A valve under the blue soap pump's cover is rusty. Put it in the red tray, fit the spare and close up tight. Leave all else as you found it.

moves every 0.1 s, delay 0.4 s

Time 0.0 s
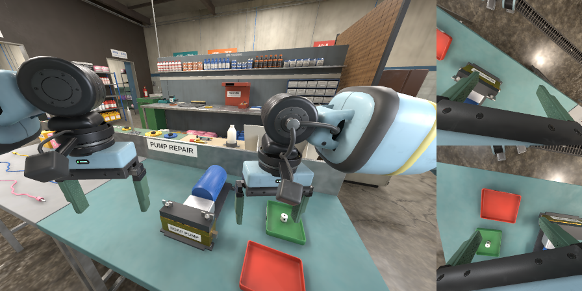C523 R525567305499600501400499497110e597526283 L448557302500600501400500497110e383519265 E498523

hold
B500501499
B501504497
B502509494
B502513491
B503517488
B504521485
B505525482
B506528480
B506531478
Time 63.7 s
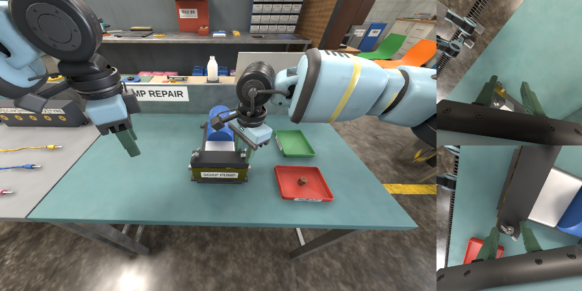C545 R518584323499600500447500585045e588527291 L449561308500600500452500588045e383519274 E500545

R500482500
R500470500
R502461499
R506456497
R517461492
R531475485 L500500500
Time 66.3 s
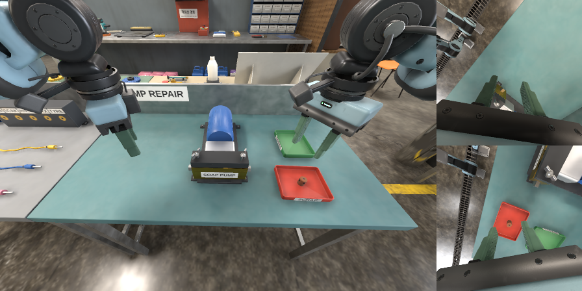C545 R550560307500600500448500585045e616519272 L449561308500600500452500588045e383519273 E500545

done
